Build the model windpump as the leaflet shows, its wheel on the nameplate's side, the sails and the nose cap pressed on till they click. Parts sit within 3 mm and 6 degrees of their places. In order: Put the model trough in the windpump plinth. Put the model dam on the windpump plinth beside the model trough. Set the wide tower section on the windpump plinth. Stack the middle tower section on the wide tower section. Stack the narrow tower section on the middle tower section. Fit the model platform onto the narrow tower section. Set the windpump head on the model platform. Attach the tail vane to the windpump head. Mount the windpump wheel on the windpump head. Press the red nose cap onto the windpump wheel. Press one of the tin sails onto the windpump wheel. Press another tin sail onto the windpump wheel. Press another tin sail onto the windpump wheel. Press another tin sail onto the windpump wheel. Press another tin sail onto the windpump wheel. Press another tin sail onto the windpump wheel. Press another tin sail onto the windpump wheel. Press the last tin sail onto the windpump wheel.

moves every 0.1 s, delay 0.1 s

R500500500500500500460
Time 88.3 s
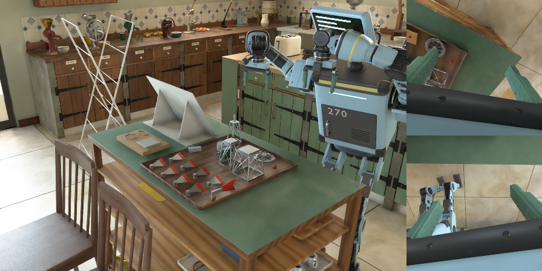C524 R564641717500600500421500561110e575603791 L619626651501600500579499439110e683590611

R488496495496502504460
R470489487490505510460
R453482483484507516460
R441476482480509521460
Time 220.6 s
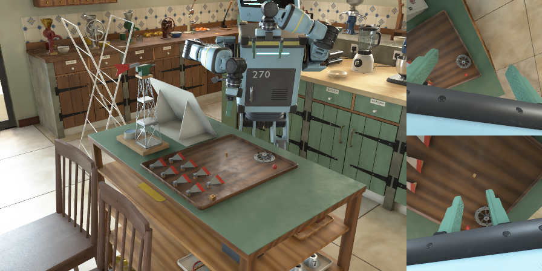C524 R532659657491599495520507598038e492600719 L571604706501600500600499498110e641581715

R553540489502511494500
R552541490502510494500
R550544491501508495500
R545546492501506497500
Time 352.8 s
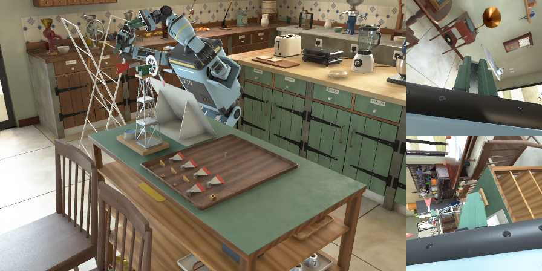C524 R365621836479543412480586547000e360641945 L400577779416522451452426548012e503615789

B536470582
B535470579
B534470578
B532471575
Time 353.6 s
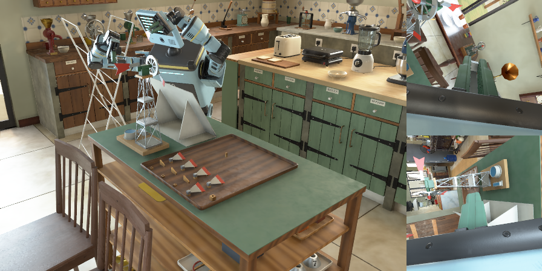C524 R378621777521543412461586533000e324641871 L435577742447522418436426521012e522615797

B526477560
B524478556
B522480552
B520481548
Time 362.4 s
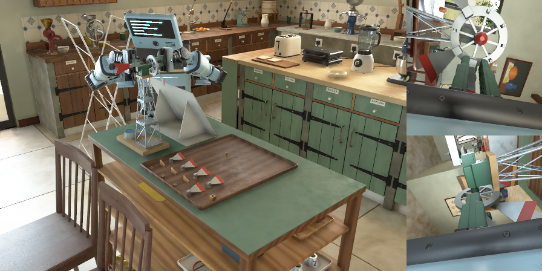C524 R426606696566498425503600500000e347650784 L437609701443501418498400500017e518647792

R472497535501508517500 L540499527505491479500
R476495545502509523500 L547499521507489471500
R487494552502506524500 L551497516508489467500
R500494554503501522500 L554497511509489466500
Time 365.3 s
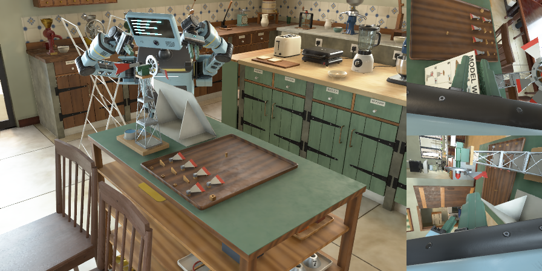C524 R407603740545530416455589508000e328634813 L484606719510562422410473467017e527615804

B483517458
B481520454
B480521450
L501500500 B478523446
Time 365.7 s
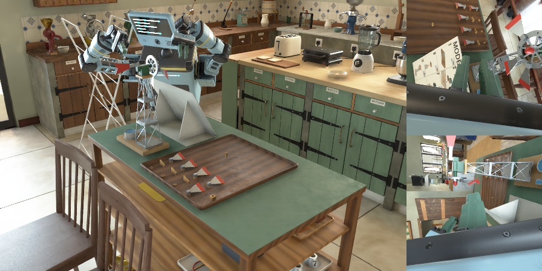C524 R396603751535530411457589513000e327634829 L471606721501562422406473477017e524615802

B477525442
B476526439
B475528435
B473529432
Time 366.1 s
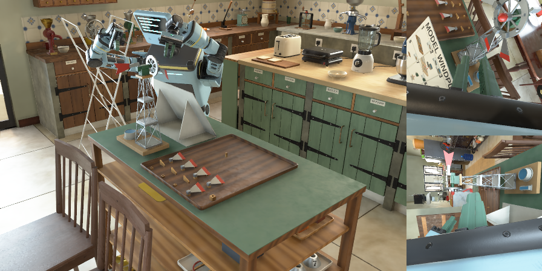C524 R382603773516530406460589521000e330634867 L449606729485562423404473497017e516615797

B472530429
B471532426
B470533423
B469534421
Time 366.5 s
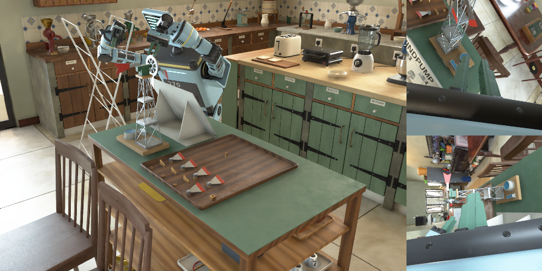C524 R372603801495530405466589530000e342634903 L427606742469562428405473518017e508615794

B469535420
B468535418
B467536416
B467537414
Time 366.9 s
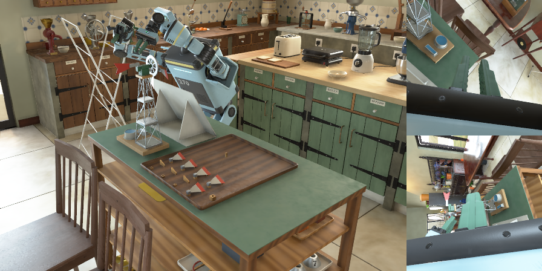C524 R367603833472530409474589537000e364634939 L407606762452562438413473540017e498615793

B467538414
B466538413
B466538412
B466538412
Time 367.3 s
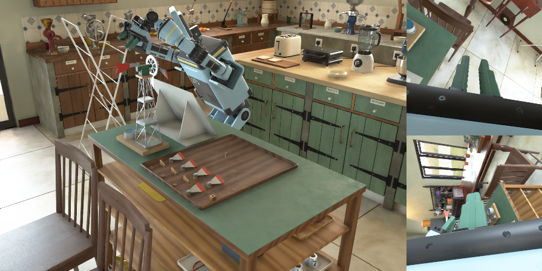C524 R372603866450530419484589542000e396634970 L392606788438562453426473562017e487615794

B466538412
B466538412
B466538413
B467537414
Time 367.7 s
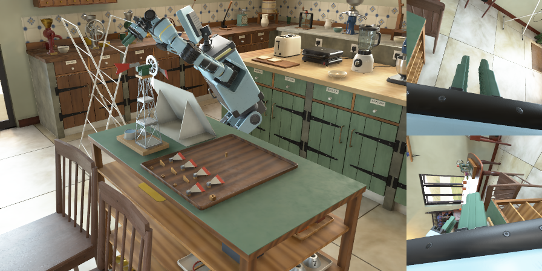C524 R385602898430530435496589545000e435634993 L384606818428562471445473579017e477615798

B467537415
B468536417
B468535419
B469534420
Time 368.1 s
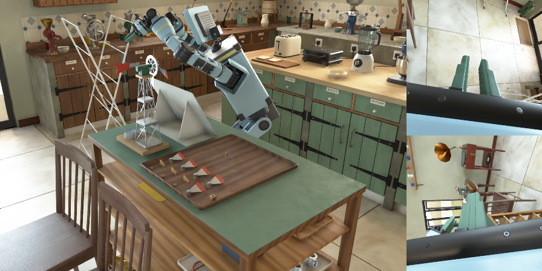C524 R405602924416530454507589545000e477634999 L383606846422562489466473590017e469615804

B470534422
B471533424
B471531427
B472529431
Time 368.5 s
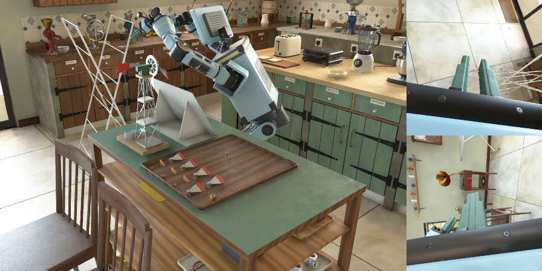C524 R428602943408530475517589542000e516634999 L389606872422562507487473595017e464615812

B474528434
B475527437
B476526440
B478524444
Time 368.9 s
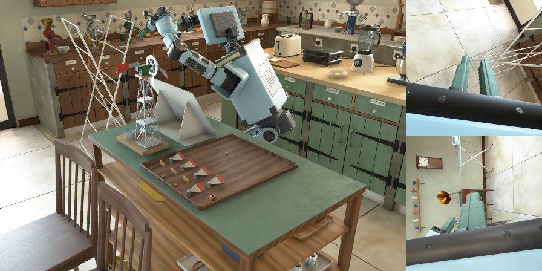C524 R450603954405530493525589538000e548634997 L399606892425562522506473596017e460615819

B479522448
B480520451
B482518456
B484516460
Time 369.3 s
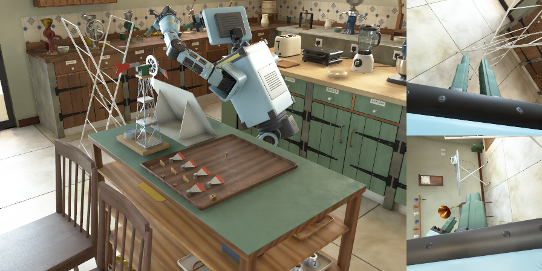C524 R469602960405530507530589534000e572634988 L409606906429562533520473594017e458615824

B486515465
B488513469
B489511474
B491509478
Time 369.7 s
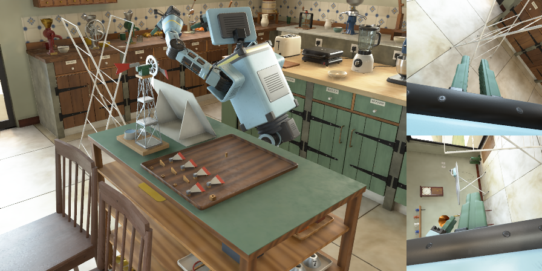C524 R480603962406530516533589531000e586634980 L416606914432562540529473592017e458615828

B493507483
B495504488
B497502493
B498502498
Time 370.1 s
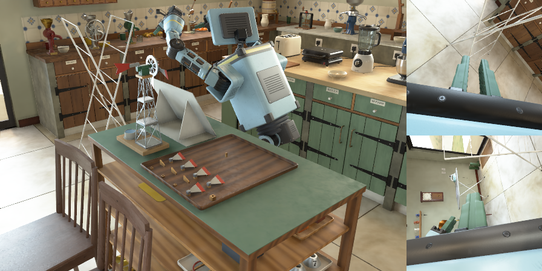C524 R486602963407530520535589529000e592634977 L419606917434562542532473591017e458615830

B496503503
B490506507
B483511511
B476515516
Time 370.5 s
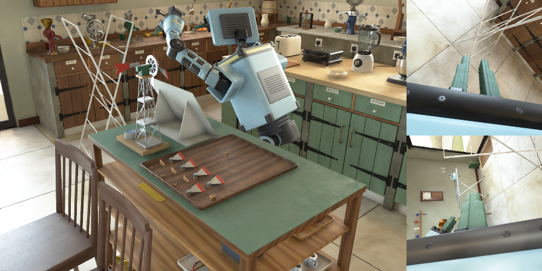C524 R484603959406530518534589529000e591634975 L419607913434562541531473591017e458615827

B470519520
B464522524
B459525527
B454528530
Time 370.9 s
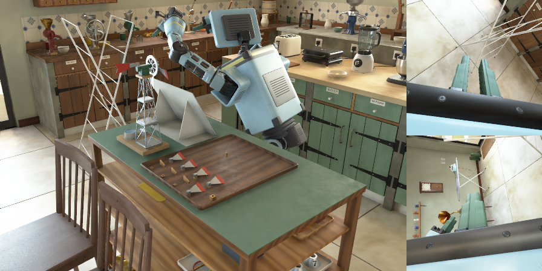C524 R481603933405530511532589532000e586634956 L419607882431562536524473593017e465615798

B450531532
B447532535
B444534537
B441535539
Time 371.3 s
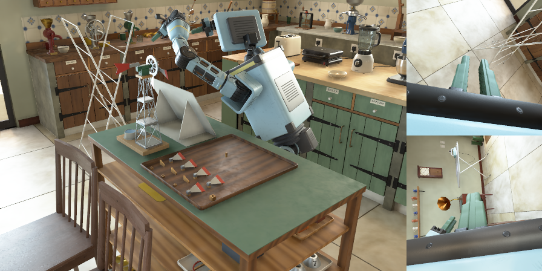C524 R480603897405530501529589535000e582634930 L424607840427562529515473595017e478615761

B440536539
B439536540
B440536540
B441535539
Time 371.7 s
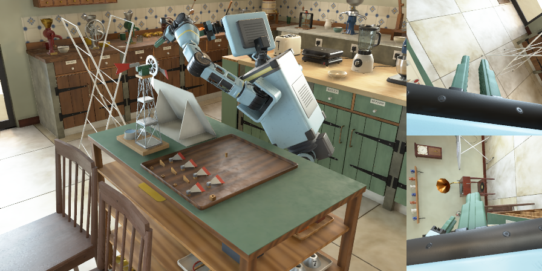C524 R484603855405530490524589538000e581634901 L435606792424562520503473596017e498615720

B442535538
B444534536
B448532534
B451529532
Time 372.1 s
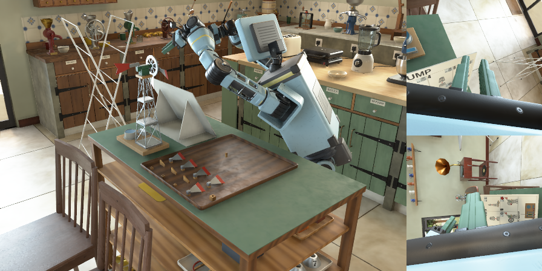C524 R492602818407530480520589541000e583634874 L450606749423562512493473596017e520615685

B456527530
B461524526
B466521523
B472517519
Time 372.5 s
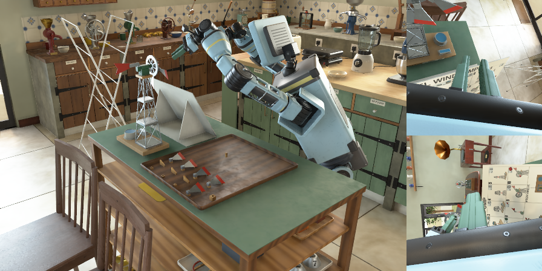C524 R500602791409530472516589542000e586634854 L464606719422562506485473595017e539615661

B478513514
B485510510
B492506506
hold
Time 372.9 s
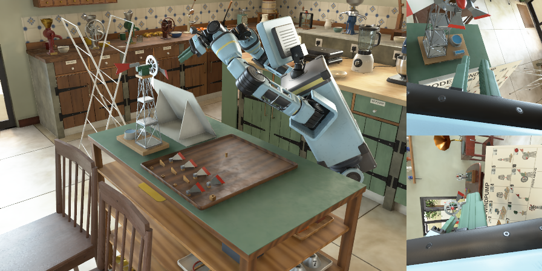C524 R504602780410530469515589543000e588634847 L470606707422562503482473594017e547615652

hold
hold
hold
hold
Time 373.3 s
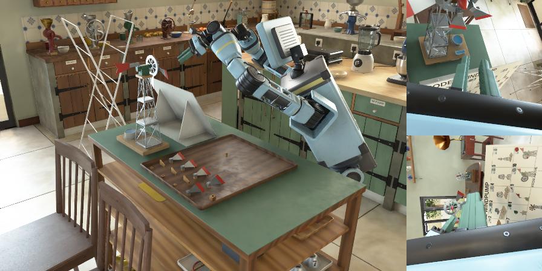C524 R503603781410530469515589543000e588634847 L469606708422562503482473595017e547615652

hold
hold
L502509483500498496514
L505519465501496492500
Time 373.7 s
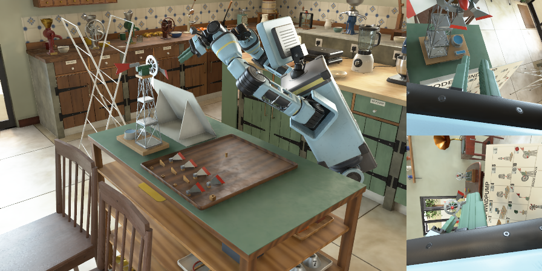C524 R503603781410530469515589543000e588634847 L470608705423564502480473594019e547616650

L506527449501496490500
L507530443501496490500
L507531441501496491500
L508531441500496492500
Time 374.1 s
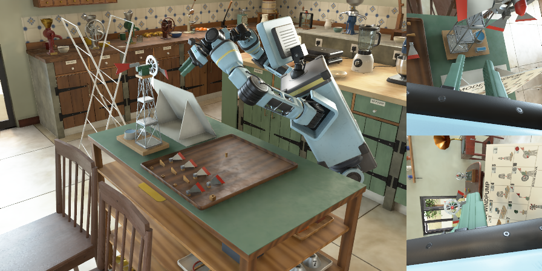C524 R503603781410530469515589543000e588634847 L473620682432574499471475592031e549624633

L508532441500496491500
L507531441500496491500
L507531441500496492500
L507531441500496493500e520517466
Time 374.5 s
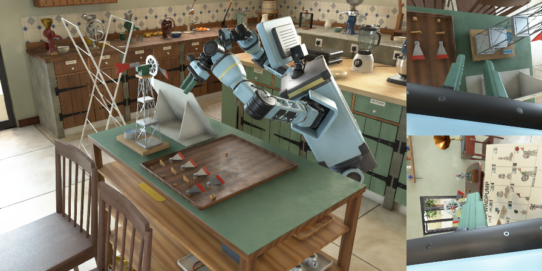C524 R503603781410530469515589543000e588634847 L476633657442581495463479590031e555633616

L507532441500496492500
L507531441500496492500
L507532442500496492500
L507533442500496493500
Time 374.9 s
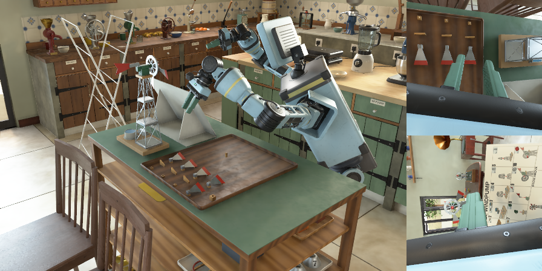C524 R503603781410530469515589543000e588634847 L479647631452587492455483588031e563640604

L506533442499495493500
L506534443499495493500
L506535443499496492500
L506536444500496492500
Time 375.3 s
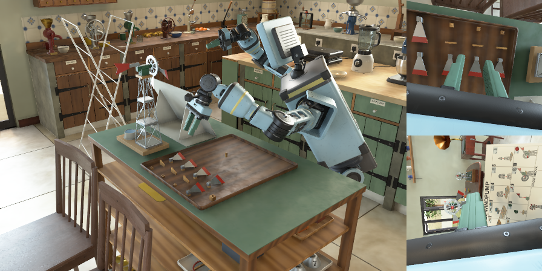C524 R503603781410530469515589543000e588634847 L482662606462592488448490585031e570646598

L504538445499496493500e509507493
L503540447499496493500
L502542450499495493500
L501544456499495493500
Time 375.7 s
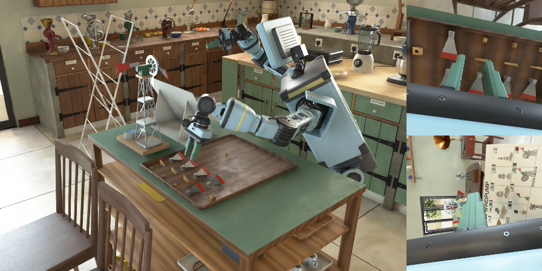C524 R504602781410530469515589543000e588634847 L484679583474595486442496581031e572650596

L498541468499497495500
L496533482499498497500
L497519492
hold
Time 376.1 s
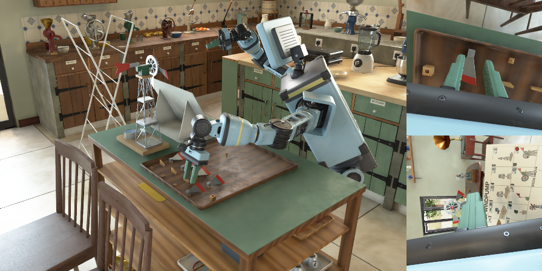C524 R503603781410530469515589543000e588634846 L483693573480597484439500579031e569653598

hold
hold
hold
hold
L498511497
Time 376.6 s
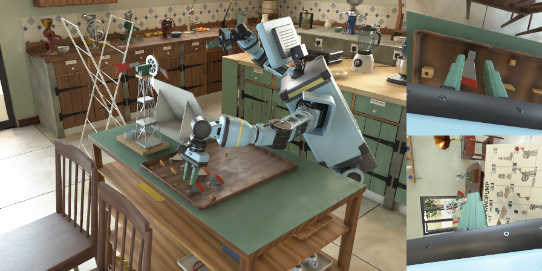C524 R503603781410530469515589543000e588634846 L483693574479597484439500579031e569653598

L497522494500501500500
L496525494
L496520496
L497511498
